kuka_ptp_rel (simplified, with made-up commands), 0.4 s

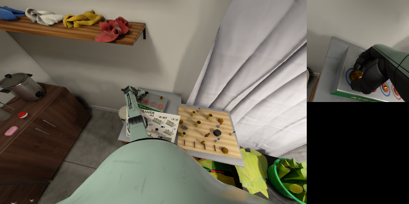R joints -14 39 47 -32 -65 62, 790 108 880, 1 0 -100, 77 -64 1, 37, tips 17 28 149, 31 84 150, 7 83 150, -13 51 68. Torso joints 753. Base. Camera 104 29 1727, 60 -6 -80, -7 -100 2

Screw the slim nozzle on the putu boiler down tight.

PTP_REL {A1 4.40, A2 -5.17, A3 9.23, A4 15.29, A5 8.07, A6 -32.22}
GRIP(45.0)
SET_thumb({thumb_x 1.4, thumb_y -1.9, thumb_z 0.0})
SET_index({index_x 0.0, index_y 1.2, index_z 0.0})
SET_middle({middle_x 0.5, middle_y 2.7, middle_z 0.0})
SET_ring({ring_x 0.1, ring_y -1.5, ring_z 8.9})
